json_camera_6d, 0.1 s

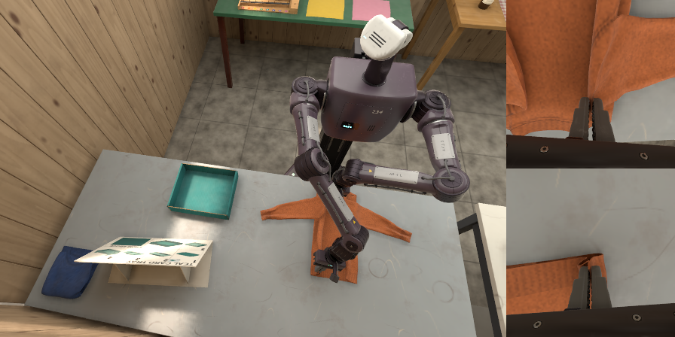R 266 410 1130, -25 62 74, -96 -27 -10, 3. L 338 125 1267, -13 45 88, -98 -21 -4, 4. Base. Camera 1231, -3 -47 -88
{"right": {"position": [0.266, 0.410, 1.130], "rotation": [-0.139, 0.737, -0.661, -0.957, -0.271, -0.101], "gripper": 0.003}, "left": {"position": [0.338, 0.125, 1.267], "rotation": [-0.171, 0.869, -0.465, -0.977, -0.211, -0.036], "gripper": 0.004}, "base": [0.000, 0.000, 0.000]}

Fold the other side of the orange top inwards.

{"right": {"position": [0.275, 0.413, 1.132], "rotation": [-0.129, 0.721, -0.681, -0.946, -0.296, -0.134], "gripper": 0.004}, "left": {"position": [0.350, 0.131, 1.272], "rotation": [-0.170, 0.870, -0.463, -0.974, -0.221, -0.058], "gripper": 0.006}, "base": [0.000, 0.000, 0.000]}
